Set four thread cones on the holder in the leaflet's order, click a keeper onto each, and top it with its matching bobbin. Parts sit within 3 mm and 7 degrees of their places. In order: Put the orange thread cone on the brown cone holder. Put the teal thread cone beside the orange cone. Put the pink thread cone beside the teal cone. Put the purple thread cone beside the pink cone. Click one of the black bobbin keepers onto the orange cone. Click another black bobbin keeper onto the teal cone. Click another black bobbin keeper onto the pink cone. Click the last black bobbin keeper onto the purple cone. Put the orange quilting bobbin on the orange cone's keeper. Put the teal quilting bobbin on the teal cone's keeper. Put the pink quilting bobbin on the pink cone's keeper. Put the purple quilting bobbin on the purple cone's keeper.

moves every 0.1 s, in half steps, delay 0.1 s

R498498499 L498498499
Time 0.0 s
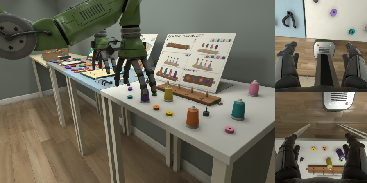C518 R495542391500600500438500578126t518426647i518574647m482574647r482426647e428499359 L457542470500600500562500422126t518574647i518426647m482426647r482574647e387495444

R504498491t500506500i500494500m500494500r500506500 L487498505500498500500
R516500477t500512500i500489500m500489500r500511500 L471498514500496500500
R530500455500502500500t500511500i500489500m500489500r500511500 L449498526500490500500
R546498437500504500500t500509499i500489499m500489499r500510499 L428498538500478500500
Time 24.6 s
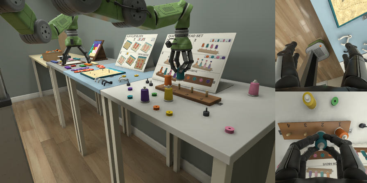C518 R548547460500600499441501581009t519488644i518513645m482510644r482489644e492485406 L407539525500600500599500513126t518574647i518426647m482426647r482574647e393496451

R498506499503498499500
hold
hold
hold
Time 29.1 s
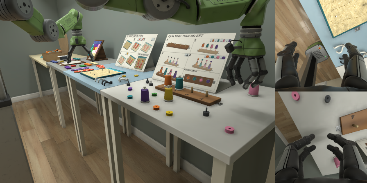C518 R590547398500600500466500594032t518476647i518525647m482525647r482476646e515481382 L410539538500600500599500513126t518574647i518426647m482426647r482574647e396495464

hold
hold
hold
hold
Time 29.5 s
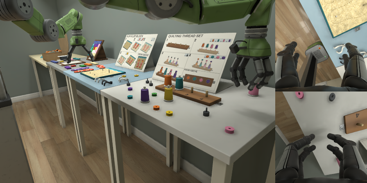C518 R591546397500600499466501594032t518476647i518525647m482524647r482476646e515481381 L409539538500600500599500513126t518574647i518426647m482426647r482574647e396495464

hold
hold
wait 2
B502497504
R497498501 B508488514
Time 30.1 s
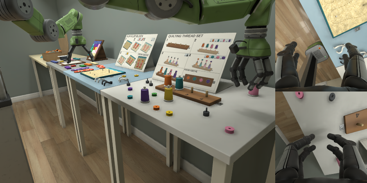C518 R591546397500600499465501594032t518476647i518525647m482524647r482476646e516481382 L409539538500600500599500513126t518574647i518426647m482426647r482574647e396495464

B516475528
B524462541
B529454551
B533450556
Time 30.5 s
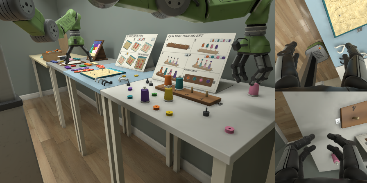C518 R602545410501600499457501590032t518476647i518525647m482524647r482476646e532481388 L408540534501600500598500522126t518574647i518426647m482426647r482574647e404495457

B533451555
B530455550
B523464541
B515476528
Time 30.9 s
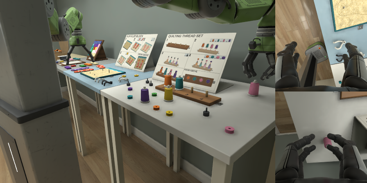C518 R623547432500600500444500583032t518476647i518525647m482524647r482476646e553481400 L413539525499600500593501536126t518574647i518426647m482426647r482574647e417495450

B507490513
hold
R491492496
hold
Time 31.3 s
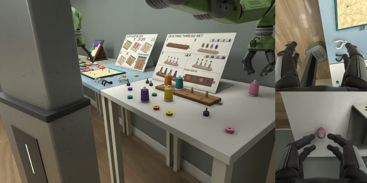C518 R625546438500600499441501581032t518476647i518525647m482524647r482476646e555481402 L411539524500600500592500540126t518574647i518426647m482426647r482574647e418495449

hold
hold
hold
hold
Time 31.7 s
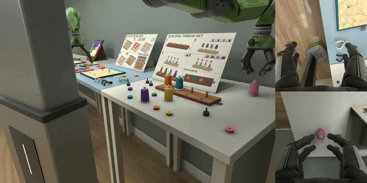C518 R625547438500600499441501581032t518476647i518525647m482524647r482476646e556481403 L411539524500600500592500540126t518574647i518426647m482426647r482574647e418495449

hold
hold
hold
R496516499
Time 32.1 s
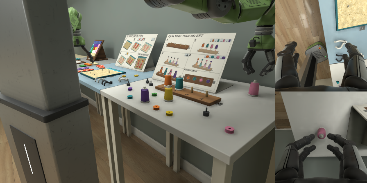C518 R625546438501600500441501581032t518476647i518525647m482524647r482476646e556481402 L411539523500600500592500540126t518574647i518426647m482426647r482574647e418495449

R497538501
R497552498
R497552498
R497548498
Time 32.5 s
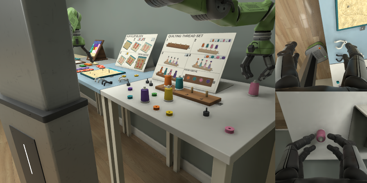C518 R624555438500600499441501581032t518476647i518525647m482524647r482476646e556483403 L411539524500600500592500540126t518574647i518426647m482426647r482574647e418495449

R497538498
R497520498
hold
hold
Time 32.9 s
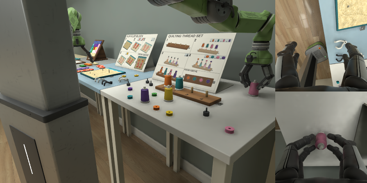C518 R624561438500600499441501581032t518476647i518525647m482524647r482476646e557485403 L411539524500600500592500540126t518574647i518426647m482426647r482574647e418495449

R498498499502500501500t500503500i500497500m500497500r500502500
Rt500506500i500491500m500491500r500508500
R498498499i500490500m500490500r500510500
Rt500506500i500495500m500495500r500505500
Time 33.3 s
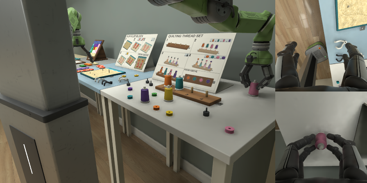C518 R624561438500600500441500581023t518480647i518520647m482520647r482480647e557484403 L411539524500600500592500540126t518574647i518426647m482426647r482574647e418495449

Rt500505500i500496500m500496500r500505500
Rt500504498i500494498m500495498r500505498
Rt500508496i500487495m500487495r500512495
Rt500512494i500481491m500480491r500518492
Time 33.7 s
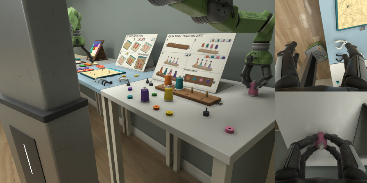C518 R624561438500600500441500581013t518485646i518514646m482515646r482486646e557484403 L411539524500600500592500540126t518574647i518426647m482426647r482574647e418495449

R498494499t500512495i500482492r500517493
R494480498
R486462500r500517493
R460450502
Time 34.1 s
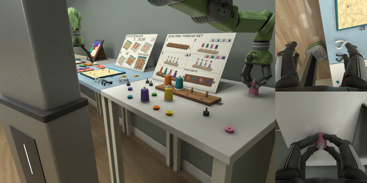C518 R624559438500600500441500581008t519488645i518512645m482511645r482487645e555485402 L411539524500600500592500540126t518574647i518426647m482426647r482574647e418495449

R431446506
R408450507
R398456508
R393466507
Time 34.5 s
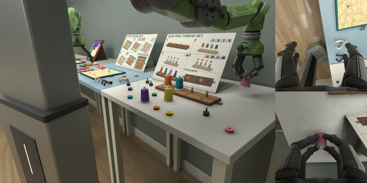C518 R609549440501600500441500581008t519488645i518512645m482511645r482487645e540489399 L411539524500600500592500540126t518574647i518426647m482426647r482574647e418495449

R392474509
R394480510
R391484511501500503500
R391490511
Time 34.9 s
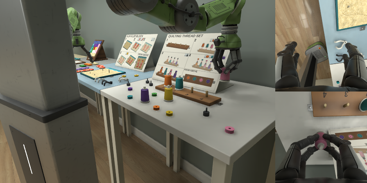C518 R587543442501600500441500581008t519488645i518512645m482511645r482487645e525491393 L411539524500600500592500540126t518574647i518426647m482426647r482574647e418495449

R391496508
R395508508e444510472
R405518508e453514473
R436530505e470516480
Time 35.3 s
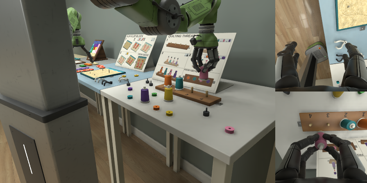C518 R565543444501600500441500581008t519488645i518512646m482511645r482487645e512493387 L411539524500600500592500540126t518574647i518426647m482426647r482574647e418495449

R467536502
R488526499
hold
hold
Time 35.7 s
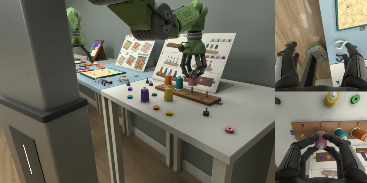C518 R559549445500600500441500581008t519488645i518512646m482511645r482487645e510495385 L411539524500600500592500540126t518574647i518426647m482426647r482574647e418495449

hold
hold
hold
hold
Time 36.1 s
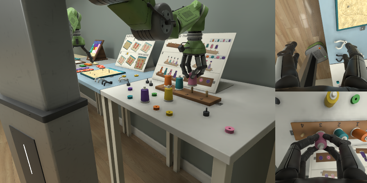C518 R559549445500600500441500581008t519488645i518512646m482511645r482487645e510495385 L411539524500600500592500540126t518574647i518426647m482426647r482574647e418495449

hold
hold
R502504497
R502510497
R499518497
